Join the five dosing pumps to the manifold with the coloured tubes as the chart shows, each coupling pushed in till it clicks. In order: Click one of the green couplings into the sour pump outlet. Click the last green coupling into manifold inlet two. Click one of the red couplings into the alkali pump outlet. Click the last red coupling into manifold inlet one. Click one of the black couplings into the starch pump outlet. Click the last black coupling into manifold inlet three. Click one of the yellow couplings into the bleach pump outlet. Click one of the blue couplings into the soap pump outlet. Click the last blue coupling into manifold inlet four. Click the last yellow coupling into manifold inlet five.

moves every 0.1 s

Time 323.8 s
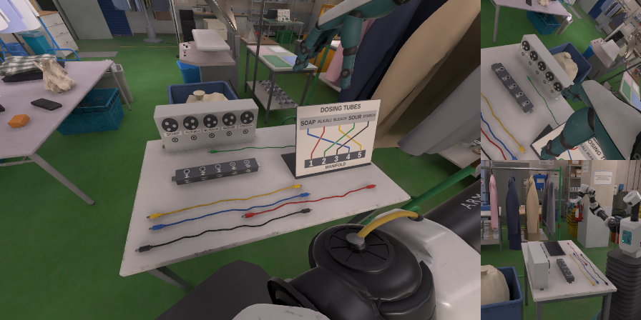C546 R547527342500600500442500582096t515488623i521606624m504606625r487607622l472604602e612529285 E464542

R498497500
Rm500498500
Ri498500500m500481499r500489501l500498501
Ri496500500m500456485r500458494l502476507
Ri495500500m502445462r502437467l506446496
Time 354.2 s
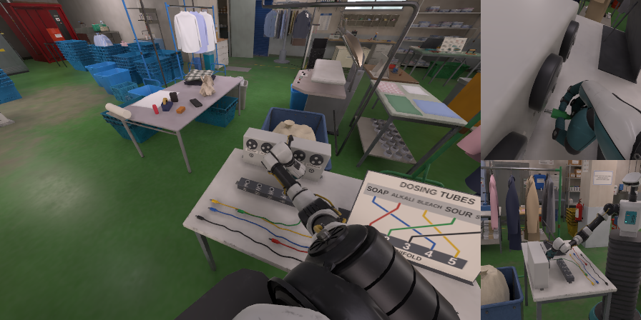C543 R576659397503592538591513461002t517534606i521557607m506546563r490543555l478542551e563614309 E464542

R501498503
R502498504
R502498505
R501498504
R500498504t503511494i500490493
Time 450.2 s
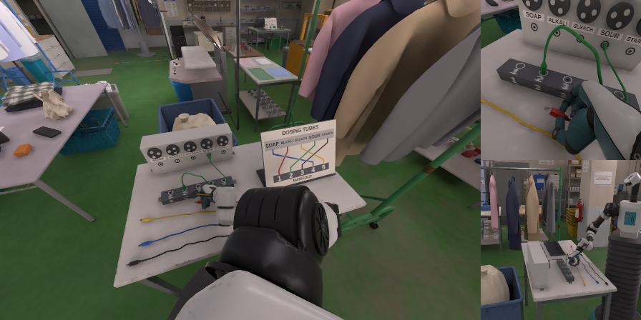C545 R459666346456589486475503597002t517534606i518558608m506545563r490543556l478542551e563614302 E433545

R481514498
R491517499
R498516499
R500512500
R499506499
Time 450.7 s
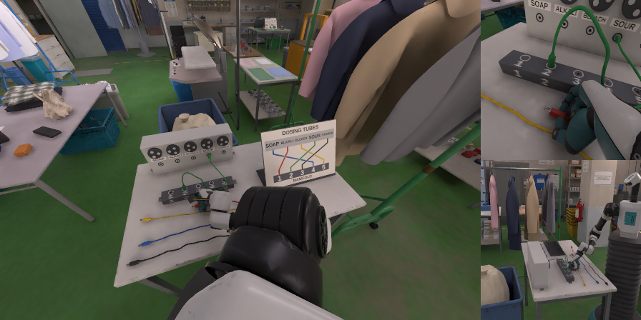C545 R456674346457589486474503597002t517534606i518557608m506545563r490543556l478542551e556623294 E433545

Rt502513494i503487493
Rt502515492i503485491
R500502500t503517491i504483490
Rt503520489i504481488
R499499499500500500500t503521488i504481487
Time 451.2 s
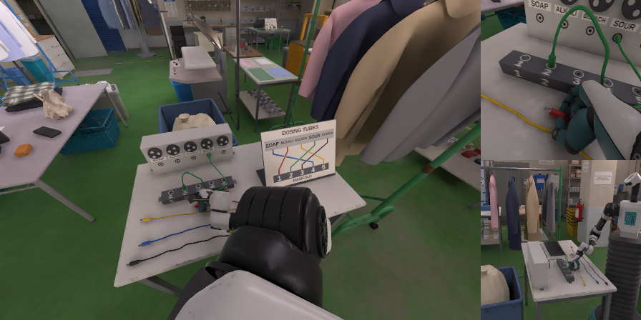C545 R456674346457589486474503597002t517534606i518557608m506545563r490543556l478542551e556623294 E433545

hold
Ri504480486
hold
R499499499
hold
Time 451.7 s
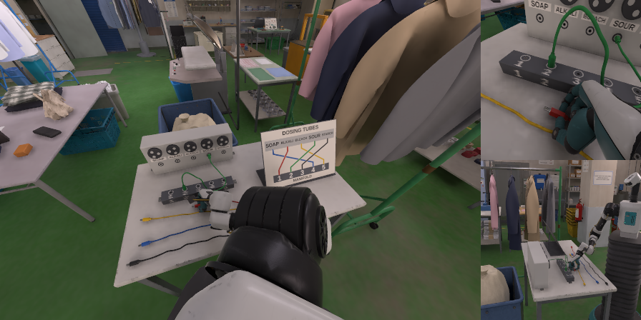C545 R456673346457589486474503597002t517535606i519558609m506545563r490543556l478542551e556623294 E433545

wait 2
Rt503520488i504481486
Rt502513493i502487491m500499503r500499502l500499501
Rt501502499i500500497m500499506r500499504l501498505
Rt500494500i499508499m500498508r500498505l500499505
Rt500493501i497509500m500500506r500499504l500499504
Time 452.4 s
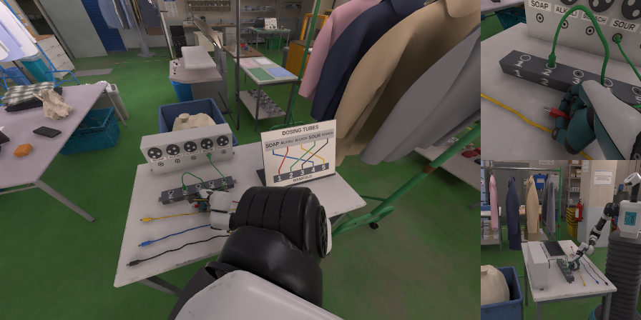C545 R456673346457589486474503597003t517534606i519560607m506544568r490542560l478540555e556623294 E433545

Rt500492501i498508500m500500506
Rt500497500r500500502l501500502
Ri498504500r500500502
Rt500501500i498504501r500500502l501500502
R497502501t500501500r500500502
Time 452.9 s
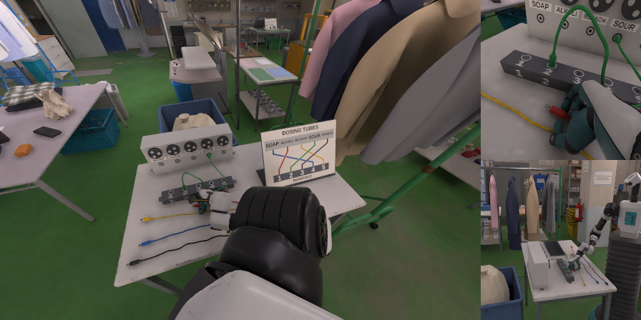C545 R456673346457589486474502597012t517527606i518565607m506544574r490541564l479540558e556623294 E433545

R496505501r500500502
R496504501l500499501
Ri499503500r500499501
hold
hold
Rt500505500i500497500
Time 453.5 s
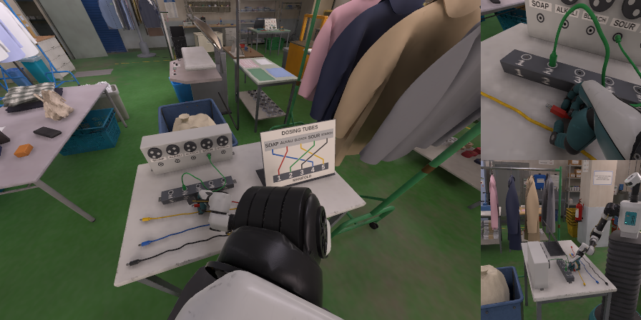C545 R455674346456589487474502597012t517528606i517566607m506544574r490540566l478539560e554624293 E433545

Ri500496500
Ri500495500
Rt500499500i501496500
Ri500496500
Ri500496500
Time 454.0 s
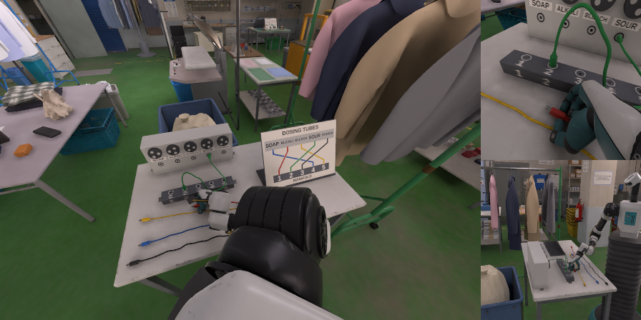C545 R455674346457589486474502597007t518530606i518559607m506544574r490540566l478539560e554624293 E433545

Ri500496501
Rt500505499i501496499
Rt501514494i503489493m500500497r500501498l501501498
Rt502523489i504481487r500500497
R499500499t502523487i503480485m500500497r500500497l501501497
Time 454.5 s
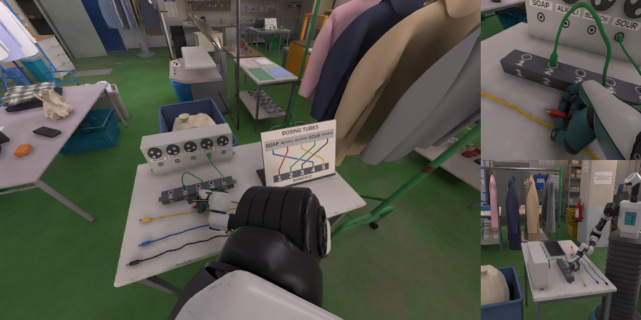C545 R455674346457589486474502597002t518533605i521557607m506544572r490540564l479539558e554624293 E433545

R499497500i501480486m500500497r500500497
R499492500t503522487i504479486m500500497r500500497l500500498
R499485500t503520488i504481488m500500497r500500497l500500498
R499479499t502517491i503483490m500500497r500500497l500500498
R499475499t502512494i503487493m500500497l500501498
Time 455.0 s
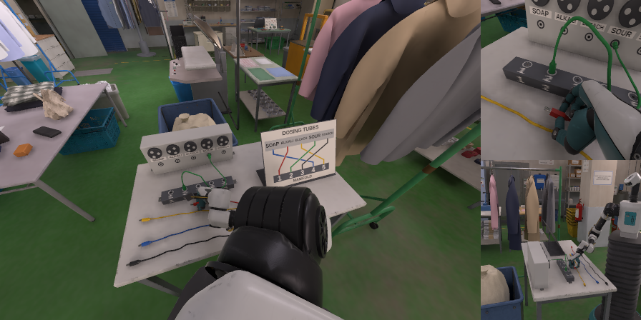C545 R455668346457589486474502597001t517534606i518557608m506544567r490540559l479540554e556622296 E433545

R499474499t501511495i502488494m500500497r500501497l500501498
R499483499m500500497l500501498
R499494500r500501498l500501498
hold
Rm500501499r500501499l500501499
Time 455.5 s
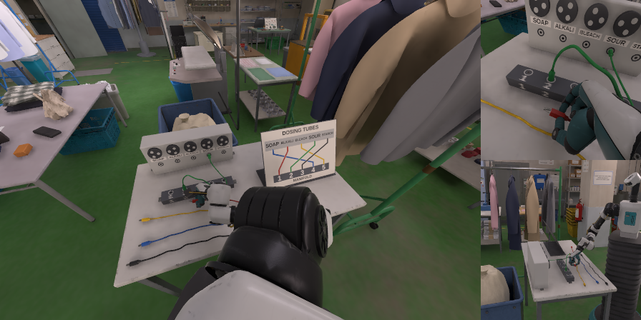C545 R455662346457589486474503597002t517534607i518557609m506544564r490541557l478542551e559618301 E433545

hold
R497498499499501500500
R489495497497504502500
R478490495494508504500
R466485493490512506500
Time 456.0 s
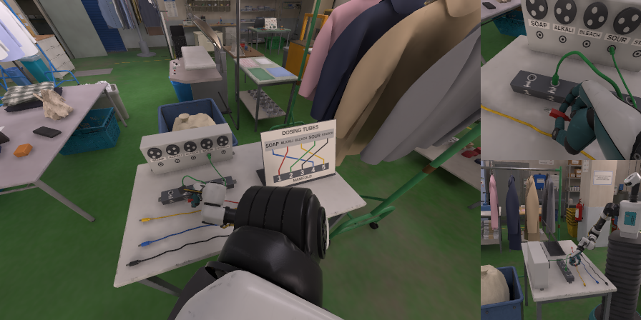C545 R449660345452586484482508598002t517534607i518557609m506545563r490542556l478542551e553623298 E433545

R457481491487515508500
R451478491485517508500
R448478491484517507500
R445478493485516506500t502513493i503487492r499501499
R445481496487515505500t502511494i503488493
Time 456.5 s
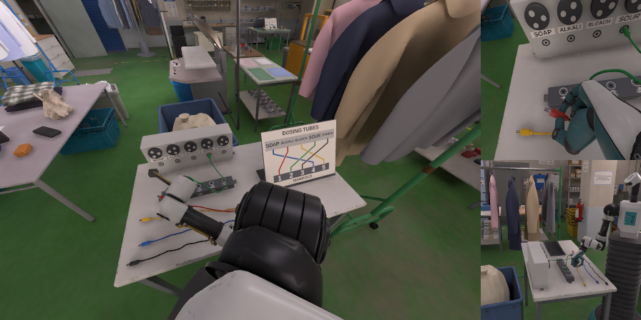C545 R422648341435573480508534594002t517534607i518557609m506545563r490543556l478542551e519635287 E433545

R445485504490512503500
R446490512495509501500
R453499523501506497500t502513493i499487491
R463508532507504493500t503515491i498485490
R479518540513500490500t503517490i500483489
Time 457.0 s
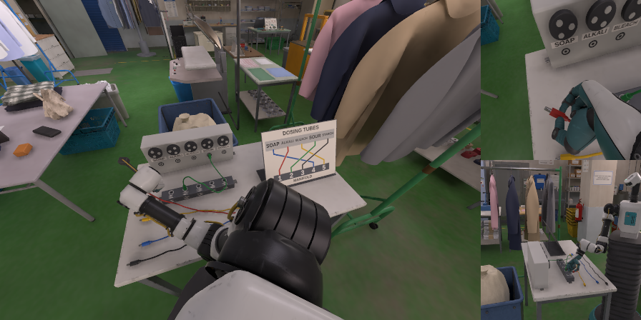C545 R398648353436576487522534592002t518534606i518557609m506545563r489543556l478542551e488629289 E433545

R494525544516497488500t503519489i504481487
R506530544517495487500t503521487i505479484
R510531540516494488500t503523485i505477482
R510529531513494491500
R509526522509495494500
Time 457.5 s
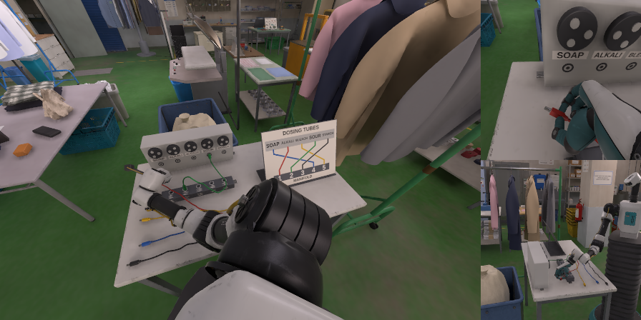C545 R401665373453588502517506598002t518534606i519557609m506545563r489543556l478542551e484625298 E433545

R506523510505497496500
R503519502
R501510498t503521487i505478483
Rt502517490i504482487m500501499r500501499l500500499
R502499499t502513493i503486490m500501498
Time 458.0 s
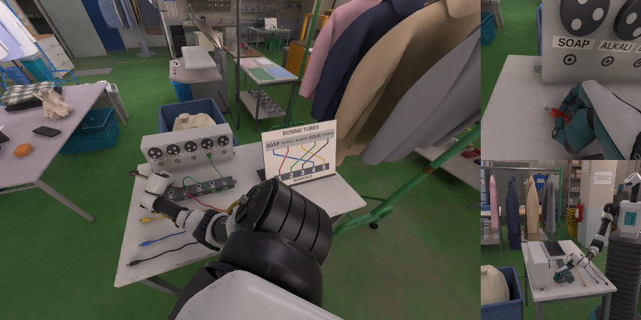C545 R402672375455589504515503599002t518534606i518557609m506545562r490543555l478542550e483624299 E433545

Rt502510495i503488492
Rm500499500
R501498499500500501500t501511495
hold
R500499499t501507497i502492496
